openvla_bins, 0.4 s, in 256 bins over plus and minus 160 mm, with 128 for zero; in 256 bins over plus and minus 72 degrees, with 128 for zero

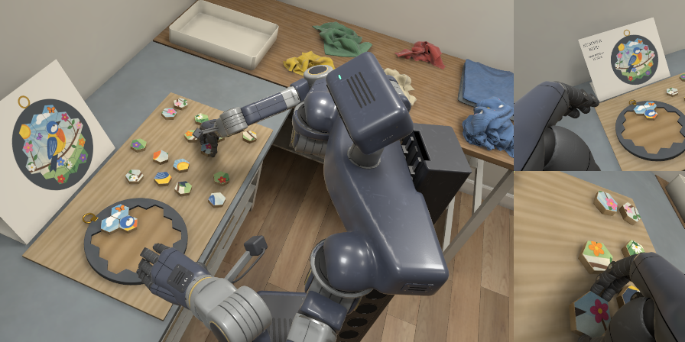R -162 -80 1540, -13 67 73, -49 -69 54, 46, tips 15 15 125, 24 76 125, 6 76 126, -10 40 66, -21 39 59. L -134 173 826, -10 21 97, 86 51 -2, 96, tips 15 12 123, 21 -106 124, 4 -106 125, -13 -107 122, -28 -104 102. Base. Camera 1122, 13 -67 -73

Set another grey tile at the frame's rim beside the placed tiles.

129 123 123 128 128 128 78 128 133 127 128 125 127 128 125 127 128 128 125 129 128 126 128 128 128 128 128 128 255 128 128 128 128 128 128 128 128 128 128 128 128 128 128 128 128 128 128
